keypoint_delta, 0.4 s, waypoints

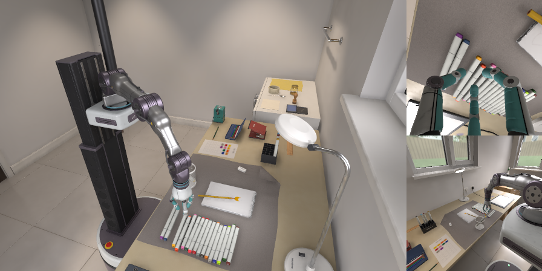R -89 732 645, 1 100 -1, 97 -1 -25, 32, tips 0 -23 123, 19 11 123, -20 11 123. Camera 795, -1 52 85, 100 2 0

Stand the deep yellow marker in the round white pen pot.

R499532500495500501504499499t500500500i500500500m500500500
